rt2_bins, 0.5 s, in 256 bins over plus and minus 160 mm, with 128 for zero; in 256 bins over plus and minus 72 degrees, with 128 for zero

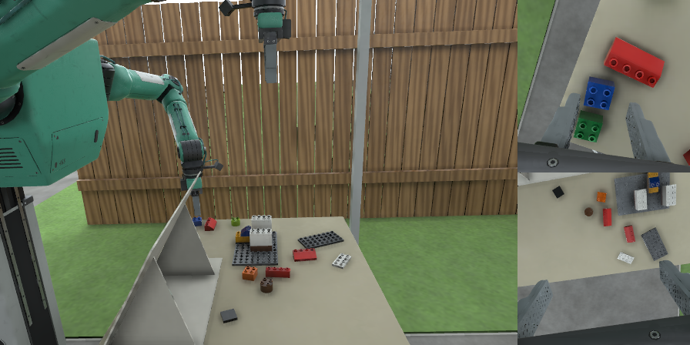R 578 8 504, 0 0 -100, 0 100 0, 110. L 323 338 61, 1 0 -100, 21 -98 0, 48. Base. Camera 549 -773 521, -1 96 -29, 100 -1 -4

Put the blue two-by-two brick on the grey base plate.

0 128 128 128 128 128 128 0 124 131 120 128 128 125 145 128 128 128
